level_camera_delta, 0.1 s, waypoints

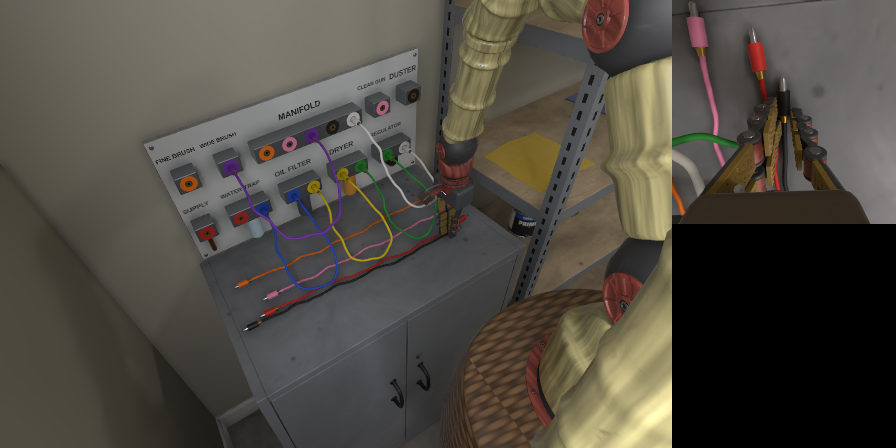R 216 757 748, 4 100 9, 47 6 -88, 12. Base. Camera 781, -8 68 73, 99 11 0

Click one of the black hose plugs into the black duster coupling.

R500492500500500499510 B500500500
